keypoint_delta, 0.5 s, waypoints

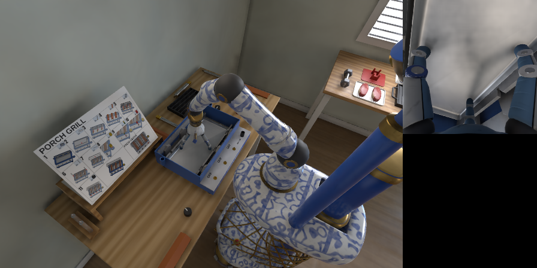R 2 962 733, 4 100 -2, -85 4 53, 142, tips 0 -85 146, 79 45 142, -79 45 143. Base. Camera 1020, 2 77 63, 100 -3 0

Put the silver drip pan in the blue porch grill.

R500491499494499504508500495t500511501i484491505m516491505 B500500500
